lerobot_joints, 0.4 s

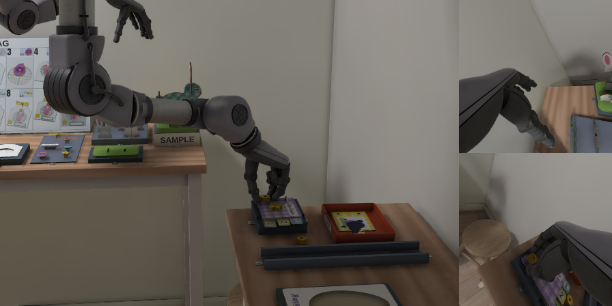R joints -15 6 92 -4 -41 16, 382 -330 50, -1 -1 -100, 98 -18 -1, 25, tips 15 27 124, 22 66 125, 5 67 125, -11 40 62, -27 38 57. L joints 23 23 88 24 -74 -1, 592 425 282, 0 0 -100, -100 0 0, 96, tips 15 12 123, 26 -105 124, 5 -106 125, -16 -106 122, -40 -102 103. Torso joints 731. Base. Camera -656 -1325 609, 65 69 -31, 73 -68 0
{"right_j1.pos": -14.7, "right_j2.pos": 6.3, "right_j3.pos": 91.5, "right_j4.pos": -3.7, "right_j5.pos": -41.2, "right_j6.pos": 15.5, "right_grip.pos": 26, "right_thumb_x.pos": 14.7, "right_thumb_y.pos": 26.8, "right_thumb_z.pos": 124.4, "right_index_x.pos": 22.2, "right_index_y.pos": 66.4, "right_index_z.pos": 125.1, "right_middle_x.pos": 5.0, "right_middle_y.pos": 66.7, "right_middle_z.pos": 125.5, "right_ring_x.pos": -11.4, "right_ring_y.pos": 40.5, "right_ring_z.pos": 62.3, "right_little_x.pos": -27.1, "right_little_y.pos": 37.6, "right_little_z.pos": 57.2, "left_j1.pos": 22.9, "left_j2.pos": 23.4, "left_j3.pos": 87.7, "left_j4.pos": 23.7, "left_j5.pos": -73.8, "left_j6.pos": -1.0, "left_grip.pos": 100, "left_thumb_x.pos": 15.0, "left_thumb_y.pos": 12.0, "left_thumb_z.pos": 123.1, "left_index_x.pos": 25.9, "left_index_y.pos": -105.4, "left_index_z.pos": 124.4, "left_middle_x.pos": 5.0, "left_middle_y.pos": -106.2, "left_middle_z.pos": 125.3, "left_ring_x.pos": -16.1, "left_ring_y.pos": -106.3, "left_ring_z.pos": 121.7, "left_little_x.pos": -39.7, "left_little_y.pos": -102.0, "left_little_z.pos": 103.2, "t1.pos": 730.9, "forward.pos": 0.0, "left.pos": 0.0, "turn_left.pos": 0.0}

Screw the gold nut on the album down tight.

{"right_j1.pos": -9.5, "right_j2.pos": 20.4, "right_j3.pos": 90.7, "right_j4.pos": 48.1, "right_j5.pos": -54.5, "right_j6.pos": -50.5, "right_grip.pos": 26, "right_thumb_x.pos": 14.8, "right_thumb_y.pos": 26.7, "right_thumb_z.pos": 124.5, "right_index_x.pos": 22.2, "right_index_y.pos": 67.4, "right_index_z.pos": 125.1, "right_middle_x.pos": 5.0, "right_middle_y.pos": 66.5, "right_middle_z.pos": 125.4, "right_ring_x.pos": -11.5, "right_ring_y.pos": 39.7, "right_ring_z.pos": 65.2, "right_little_x.pos": -27.2, "right_little_y.pos": 37.9, "right_little_z.pos": 58.9, "left_j1.pos": 22.9, "left_j2.pos": 23.5, "left_j3.pos": 87.7, "left_j4.pos": 23.7, "left_j5.pos": -73.8, "left_j6.pos": -1.0, "left_grip.pos": 100, "left_thumb_x.pos": 15.0, "left_thumb_y.pos": 12.0, "left_thumb_z.pos": 123.1, "left_index_x.pos": 25.9, "left_index_y.pos": -105.4, "left_index_z.pos": 124.4, "left_middle_x.pos": 5.0, "left_middle_y.pos": -106.2, "left_middle_z.pos": 125.3, "left_ring_x.pos": -16.1, "left_ring_y.pos": -106.3, "left_ring_z.pos": 121.7, "left_little_x.pos": -39.7, "left_little_y.pos": -102.0, "left_little_z.pos": 103.2, "t1.pos": 730.9, "forward.pos": 0.0, "left.pos": -0.1, "turn_left.pos": 0.0}
